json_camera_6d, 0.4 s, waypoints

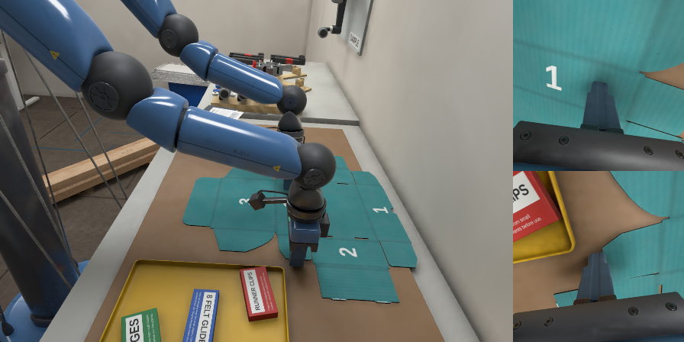R 81 177 647, -5 83 55, 4 -55 83, 0. L 88 38 868, 0 95 32, 3 -32 95, 0. Base. Camera 512, 5 -85 -53
{"right": {"position": [0.081, 0.177, 0.647], "rotation": [-0.998, -0.059, 0.006, 0.037, -0.553, 0.833], "gripper": 0.000}, "left": {"position": [0.088, 0.038, 0.868], "rotation": [-1.000, -0.004, 0.025, 0.025, -0.318, 0.948], "gripper": 0.000}, "base": [0.000, 0.000, 0.000]}

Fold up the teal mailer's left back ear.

{"right": {"position": [0.084, 0.155, 0.646], "rotation": [-0.998, -0.058, -0.001, 0.042, -0.746, 0.664], "gripper": 0.001}, "left": {"position": [0.087, 0.047, 0.872], "rotation": [-1.000, 0.002, 0.029, 0.027, -0.313, 0.949], "gripper": 0.000}, "base": [0.000, 0.000, 0.000]}
